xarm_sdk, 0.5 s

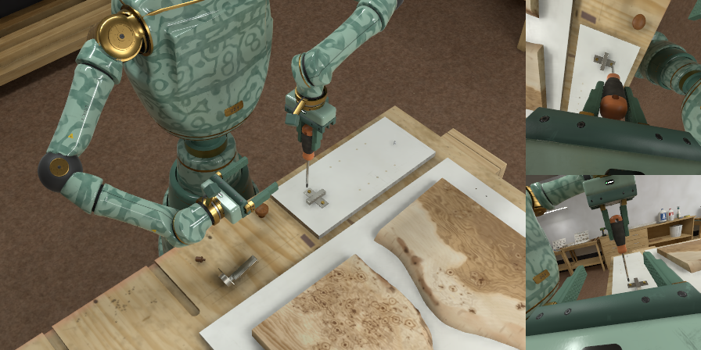R 394 -126 1062, 0 99 10, 100 0 1, 96. L 413 14 1096, 0 0 -100, -99 -11 0, 32. Base. Camera 1263 -820 2274, -52 43 -74, 64 76 -1
right.set_servo_cartesian([394.3, -125.7, 1062.4, 3.3, -84.3, -93.1])
right.set_gripper_position(739)
left.set_servo_cartesian([412.8, 14.0, 1096.3, -179.8, 0.1, -83.8])
left.set_gripper_position(247)
base.move(0.0, 0.0, 0.0)

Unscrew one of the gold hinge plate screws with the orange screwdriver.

right.set_servo_cartesian([393.8, -126.4, 1062.4, 3.4, -84.2, -93.2])
left.set_servo_cartesian([416.2, 17.6, 1074.7, -179.6, 0.2, -83.8])
left.set_gripper_position(171)
base.move(0.1, -0.2, 0.0)
